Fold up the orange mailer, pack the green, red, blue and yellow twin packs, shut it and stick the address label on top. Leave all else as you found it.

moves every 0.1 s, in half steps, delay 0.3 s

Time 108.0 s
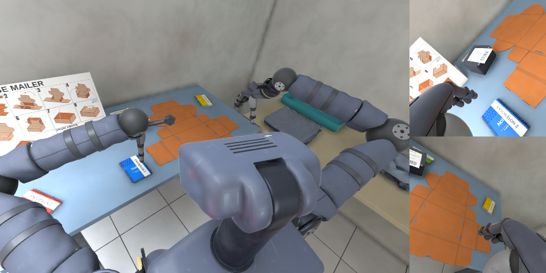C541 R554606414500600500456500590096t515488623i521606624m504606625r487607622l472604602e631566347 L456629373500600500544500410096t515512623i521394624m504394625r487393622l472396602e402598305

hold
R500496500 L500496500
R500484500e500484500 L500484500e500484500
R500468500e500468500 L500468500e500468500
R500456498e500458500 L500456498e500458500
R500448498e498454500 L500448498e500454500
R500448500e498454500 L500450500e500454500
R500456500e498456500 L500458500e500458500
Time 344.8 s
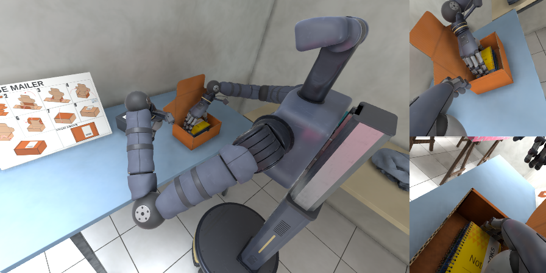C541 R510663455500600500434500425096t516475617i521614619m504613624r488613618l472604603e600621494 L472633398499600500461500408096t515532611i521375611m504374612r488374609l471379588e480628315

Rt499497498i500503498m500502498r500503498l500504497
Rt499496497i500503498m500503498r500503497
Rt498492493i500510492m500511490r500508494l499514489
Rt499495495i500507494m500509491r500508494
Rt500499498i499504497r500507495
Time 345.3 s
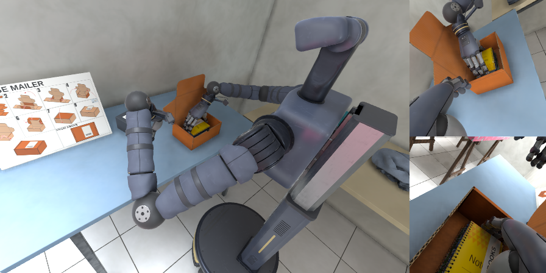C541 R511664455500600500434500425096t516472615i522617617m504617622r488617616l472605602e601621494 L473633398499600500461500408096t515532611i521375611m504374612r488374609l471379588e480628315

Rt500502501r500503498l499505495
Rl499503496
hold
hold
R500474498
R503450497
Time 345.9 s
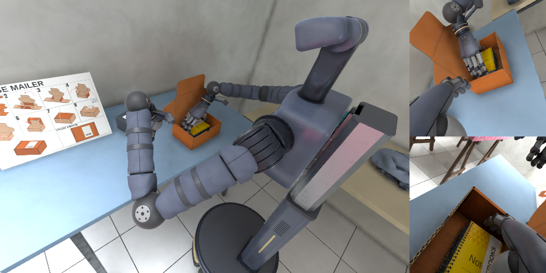C541 R511664455500600500434500425096t515468611i521625612m504626612r488626609l471619590e601621494 L473633398499600500461500408096t515532611i521375611m504374612r488374609l471379588e480628315

R505436495
R505436495
R505448497
R505464497
R502482499
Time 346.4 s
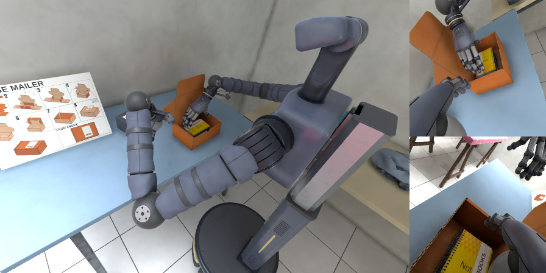C541 R511653454500600500434500425096t515468611i521625612m504626612r488626609l471619591e600618496 L473633398499600500461500408096t515532611i521375611m504374612r488374609l471379588e480628315

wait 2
R500500500
hold
Lt500498502i500503503m500501501
Lt501493506i500509508m500506505r500503503l500501501
Lt501487509i500515510m500512509r500508506l500505506
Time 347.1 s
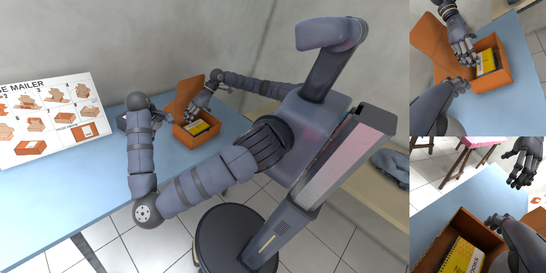C541 R512646453500600500434500425096t515468611i521625612m504626612r488626609l471619591e599614497 L473633398499600500461500408096t515532611i521375611m504374612r488374609l471379588e480628315

Lt498483510i500516510m500516511r500511508l501511510
Lt501487507m500513508r500514509l501514511
Lt501493503m500508504r500511507
Lt501497501r500507504l500504503
hold
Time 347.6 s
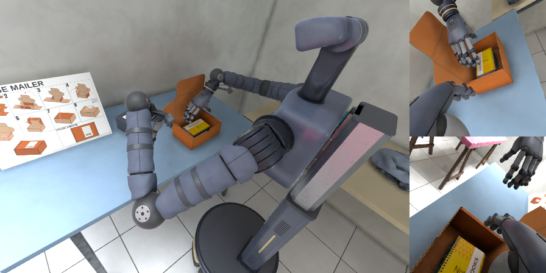C541 R512646453500600500434500425096t515468611i521625612m504626612r488626609l471619590e599614497 L473633398499600500461500408096t514517621i521391623m504388623r488383616l471388597e480628315

hold
Rt500502502i500498502m500498501 Lr500501500
Rt501507506i500492507m500494505r500497502l500501499
Rt501513509i501488509m500490508r500492506l500497503
Rt498516509i501487508m500486509r500486510l500492507
Rt500513506i500488506m500488507r499490508l500489509
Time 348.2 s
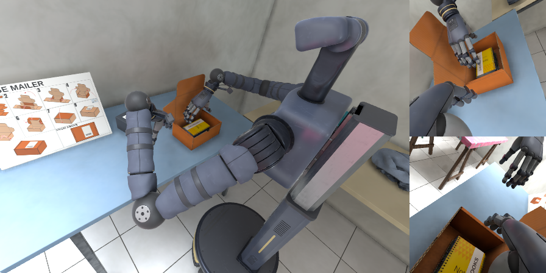C541 R512646453500600500434500425096t515469611i521624612m504626613r488626609l471619590e599614497 L473633398499600500461500408096t515512623i521394624m504393625r488393622l472395602e480628315

Rt501507503m500491505r500489506l500492506
Rt501503501l500495503
Rr500495502
hold
hold
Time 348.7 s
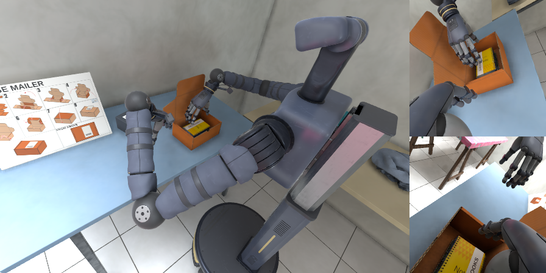C541 R512646453500600500434500425096t515487622i521607623m504609624r487612620l472606601e599614497 L473633398499600500461500408096t515512623i521394624m504393625r488393622l472395602e480628315

hold
hold
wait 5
R508474492498508501500t500508502i500494502m500496500r500497500l500496502 L486496509500488490500t500492501i500506501m500504500r500503500l500503501
R516446483494520501500t500517502i500483502m500488500r500488500l500489505 L471492520501476480500t500484501i500516501m500512500r500512500l500509505
R524420479491532502500t500516501i500485501m500488500r500488500l500489505 L458488529503466470500t500485501i500515501m500513500r500512500
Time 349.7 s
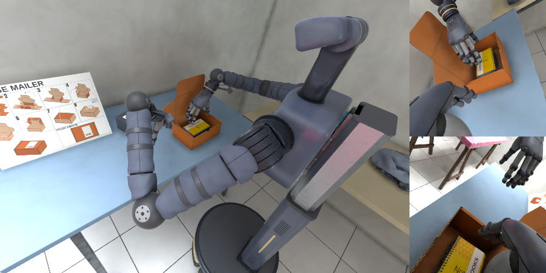C541 R512646453500600500434500425096t515488623i521606624m504607625r487607622l473601604e599614497 L473633398499600500461500408096t515512623i521394624m504393625r488393622l472395602e480628315

R529402474489540502500t500511500i500490499m500488500r500488500l500488502e524460520 L450486535504458464500t499487500i500512500m500512500r500512500
R530390476487544503500t500510499i500491499m500488500r500488500l500488501 L449486541503454460500t499489500i500512500m500512500r500512500l501508503
R528388484486548505500t500513500i500488500m500488500r500488500l500489500 L452486546506454458500t500493500i500505500m500512500r500512500l501511503
R521388499486552507500t500513500i500487500m500488500r500488500l500496500 L458484556506456458500t500495500i500505500m500505500r500505500l500510502
R511390513488556507500i500494500m500488500r500488500l500496500 L464480565508458459500m500505500r500505500l500506500
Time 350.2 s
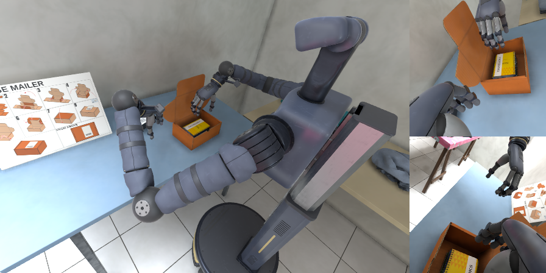C541 R517630449498600494419495441071t515505625i521589625m504593625r487593622l473587610e603609500 L465631404521598504485507401071t515495624i521411625m504407625r488407622l472404607e478629320

R499396531488558505500t500502500i500495500m500495500r500495500 L472478576508458457500t500496500i500503500m500501500l500503500
R485404546488558505500t500502500i500497500m500495500r500495500 L479480579509460453500t500499500i500501500m500503500
R472418559489558504500t500503500i500497500m500499500 L488488577510464451500t501495500i500504500l500501500
R463432569490558500500t500502500m500497500r500498500 L497500573511468453500t500501500i501500500m500501500
R455452576491560496500t500506499i500496500 L507516557509478463500i500499500
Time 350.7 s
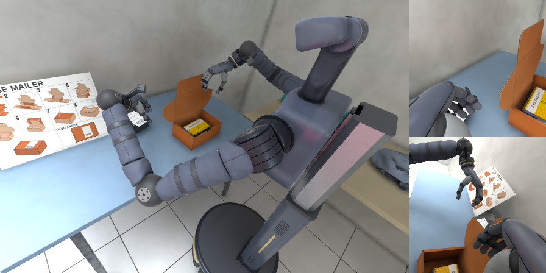C541 R520600450486598487402485488040t515520624i521575625m504575625r487575622l473576609e606595504 L455625421553581525530510405052t515486624i521420625m504419625r488419622l473417609e477630333

R450470572489558493500t500499500i501500500 L514530538505486472500
R451494558484556490500i500501500 L514532526
R459518542482552488500 L511526521501498496500
R471540518486538489500t500499500 L507514512
R484550500492522492500e484512496
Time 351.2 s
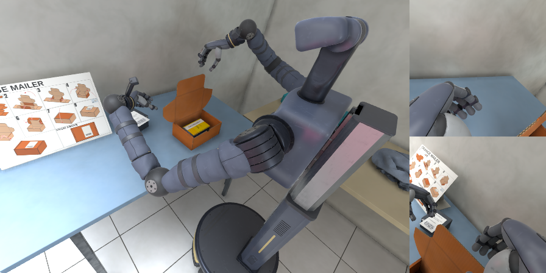C541 R510583468480597486411487543033t515524624i521571625m504572625r487573622l473576609e599583503 L456626439571554545554500416050t515485624i521420625m504420625r488420622l473418609e482636343

R490546491495508497500e496514499 L502500500
R494536492498502500500
R497522495
hold
hold
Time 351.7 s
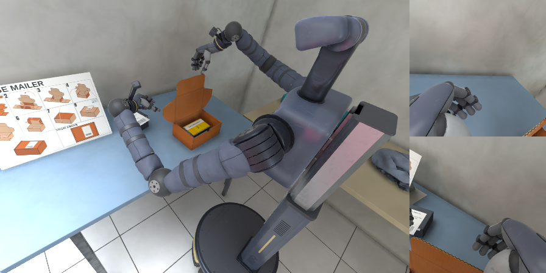C541 R502592473483597480427501568036t515521624i521572625m504572625r487573622l473576609e592583501 L457629442571553546555499416051t515486624i521420625m504420625r488420622l473418609e483638345

hold
hold
R499514498r500498500l500497500
R497528495t500505500i500497500m500498500r500495500l500495500
R496534493t500503500m500497500r500497500l500498500
R496534493499500498500t500504500m500499500r500496500l500496500
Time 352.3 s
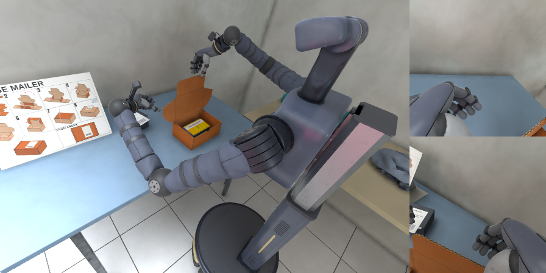C541 R502595472483597480427501568036t515521624i521572625m504572625r487573622l473575609e592585501 L457629442571553546555499416051t515486624i521420625m504420625r488420622l473418609e483638345

R496534491t500511498i500494499m500496499r500497500l500496500
R496532493t500501500i500499500m500499500
R497518495500502500500t500507498i500496499m500497499
Rt500498501i500499501m500498501
R500500498t500503500i500498500m500499500
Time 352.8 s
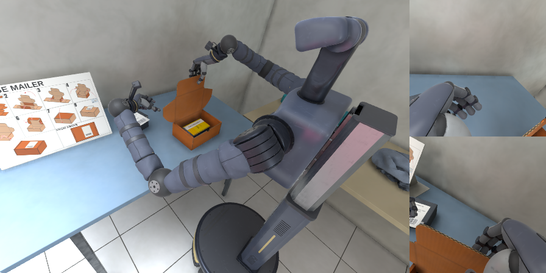C541 R501605470484597480427502568023t515530624i521567625m504568625r487567622l473569609e592590501 L457629442571553546555499416051t515486624i521420625m504420625r488420622l473418609e483638345

Rt501510498i500495499m500497499r500496500l500496500
Rt500502501i500495500m500495500r500495500l500495500
Rt499500501r500495500l500494500
Rt499499502i500497501m500496501r500495500l500494500
Rt500503500i500495500m500495500r500495500l500494500
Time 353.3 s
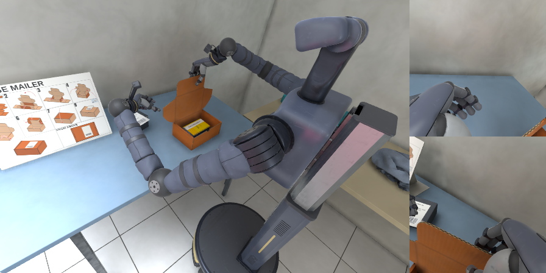C541 R501606469484597480427502569013t516536623i521563624m504565624r487564622l473566610e591591500 L457629442571553546555499416051t515486624i521420625m504420625r488420622l473418609e483638345

Rt500505500i500495500m500495500r500495500l500494500
Rt500505500i500494500m500495500r500494500l500494500
Rt500504500i500495500m500495500r500494500
Rt500505500i500495500m500495500
Rt500504499i500498499m500499499r500498499l500497500
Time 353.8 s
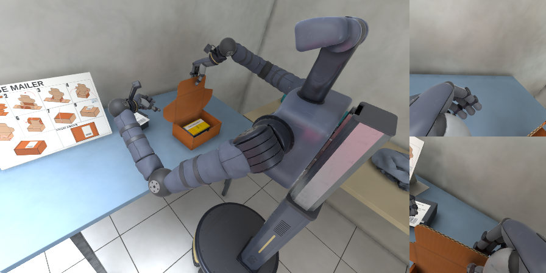C541 R501606469484597480427502569005t515537624i521556626m504558625r487556622l473556610e591591500 L457629442571553546555499416051t515486624i521420625m504420625r488420622l473418609e483638345

Rt501513495i500494497m500499498r500497499
Rt502521491i499491495m500497497r501496498
Rt503525489i499489495m500495498l501497499
Rt503524490r501495498
Rt503523490r501496498
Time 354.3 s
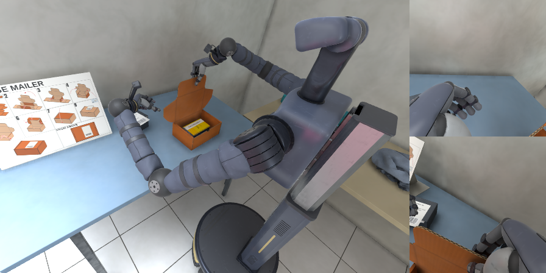C541 R501606469484597480427502569000t515539625i521553625m504554625r487553622l472552610e591591500 L457629442571553546555499416051t515486624i521420625m504420625r488420622l473418609e483638345

hold
L502500500
L509500504
L520500511501500502500
L532500512
L539498507502502500500
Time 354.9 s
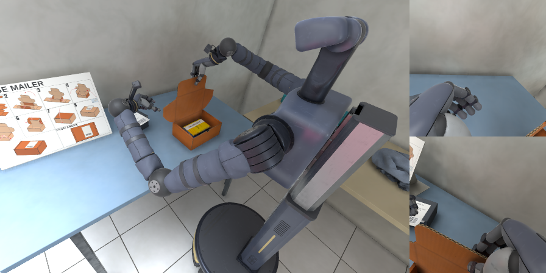C541 R501606470484597480427502568000t515540624i521553625m504553625r488553622l472552610e591591500 L457629442571553546555499416051t515486624i521420625m504420625r488420622l473418609e483638345

L544498498
L545500490500500500500
L546500488t501502500
L549500491t501503500
L549500499
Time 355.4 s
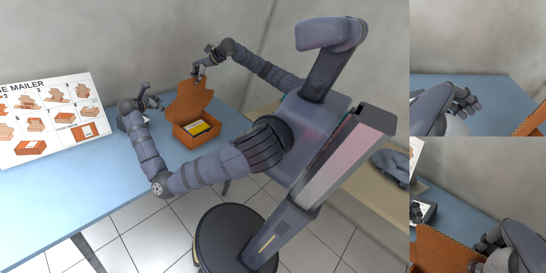C541 R501606470484597480427502568000t515540624i521553625m504553625r488553622l473551610e591591500 L466629444571553546554501416050t514485624i521420625m504420625r488420622l473418609e486642344

L548500507t502503500i500501500m500501500l500501500
L546500515
L542500522t502499501i500504500m500504500r500504500l500503500
L538500530t502495500i500503500m500501500l500503500
L533500533t502487498i500506499m500502499r500505500l500505500
